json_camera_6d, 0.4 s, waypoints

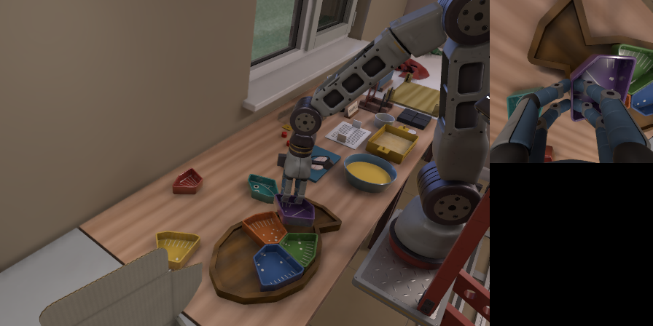R 127 95 1027, -9 83 55, -5 55 -84, 0, tips 18 -6 145, 18 7 145, -18 6 146, -18 -7 145. Base. Camera 752, 8 -81 -58
{"arm": {"position": [0.127, 0.095, 1.027], "rotation": [0.995, 0.102, 0.012, -0.046, 0.548, -0.835], "gripper": 0.000, "thumb": [0.018, -0.006, 0.145], "index": [0.018, 0.007, 0.145], "middle": [-0.018, 0.006, 0.146], "ring": [-0.018, -0.007, 0.145]}, "base": [0.000, 0.000, 0.000]}

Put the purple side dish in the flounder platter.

{"arm": {"position": [0.138, 0.098, 1.028], "rotation": [0.995, 0.048, 0.085, 0.044, 0.555, -0.831], "gripper": 0.001, "thumb": [0.018, 0.024, 0.124], "index": [0.018, -0.034, 0.113], "middle": [-0.018, -0.036, 0.111], "ring": [-0.018, 0.035, 0.113]}, "base": [0.000, -0.001, 0.000]}
